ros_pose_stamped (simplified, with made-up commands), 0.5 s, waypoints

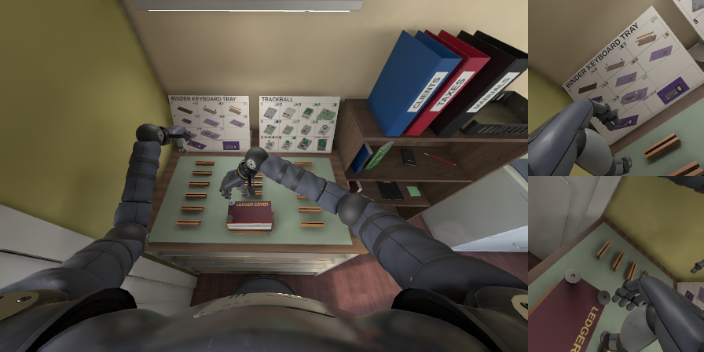R 464 107 106, 0 -10 -100, 2 99 -10, 48, tips 15 15 124, 21 78 125, 4 79 125, -12 79 121, -27 81 109. L 680 339 169, 17 0 -98, -98 1 -17, 48, tips 15 -15 124, 24 -78 126, 6 -78 126, -10 -40 66, -21 -39 59. Base. Head 0 54. Camera 122 0 716, 58 0 -81, 0 -100 0
right_pose: {position: {x: 0.4637, y: 0.1074, z: 0.1062}, orientation: {x: 0.008, y: 0.999, z: -0.050, w: 0.000}}
right_gripper: {position: 0.0480}
right_thumb: {thumb_x: 0.0153, thumb_y: 0.0154, thumb_z: 0.1241}
right_index: {index_x: 0.0209, index_y: 0.0782, index_z: 0.1253}
right_middle: {middle_x: 0.0039, middle_y: 0.0786, middle_z: 0.1254}
right_ring: {ring_x: -0.0124, ring_y: 0.0789, ring_z: 0.1215}
right_little: {little_x: -0.0274, little_y: 0.0809, little_z: 0.1091}
left_pose: {position: {x: 0.6803, y: 0.3388, z: 0.1693}, orientation: {x: -0.701, y: 0.708, z: -0.062, w: 0.060}}
left_gripper: {position: 0.0484}
left_thumb: {thumb_x: 0.0153, thumb_y: -0.0150, thumb_z: 0.1243}
left_index: {index_x: 0.0238, index_y: -0.0782, index_z: 0.1255}
left_middle: {middle_x: 0.0058, middle_y: -0.0785, middle_z: 0.1257}
left_ring: {ring_x: -0.0095, ring_y: -0.0402, ring_z: 0.0657}
left_little: {little_x: -0.0214, little_y: -0.0391, little_z: 0.0594}
base: {forward: 0.0000, left: 0.0000, turn_left: 0.000}
head: {pan: 0.001, tilt: 0.949}

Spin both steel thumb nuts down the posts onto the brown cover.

right_pose: {position: {x: 0.4345, y: 0.1255, z: 0.1060}, orientation: {x: 0.008, y: 0.999, z: -0.050, w: 0.000}}
right_gripper: {position: 0.0479}
right_thumb: {thumb_x: 0.0153, thumb_y: 0.0162, thumb_z: 0.1242}
right_index: {index_x: 0.0210, index_y: 0.0786, index_z: 0.1251}
right_middle: {middle_x: 0.0042, middle_y: 0.0779, middle_z: 0.1249}
right_ring: {ring_x: -0.0122, ring_y: 0.0785, ring_z: 0.1221}
right_little: {little_x: -0.0274, little_y: 0.0811, little_z: 0.1092}
left_pose: {position: {x: 0.6806, y: 0.3389, z: 0.1689}, orientation: {x: -0.701, y: 0.708, z: -0.062, w: 0.060}}
left_gripper: {position: 0.0490}
left_thumb: {thumb_x: 0.0149, thumb_y: -0.0145, thumb_z: 0.1246}
left_index: {index_x: 0.0238, index_y: -0.0778, index_z: 0.1253}
left_middle: {middle_x: 0.0058, middle_y: -0.0783, middle_z: 0.1257}
left_ring: {ring_x: -0.0096, ring_y: -0.0401, ring_z: 0.0657}
left_little: {little_x: -0.0211, little_y: -0.0383, little_z: 0.0586}
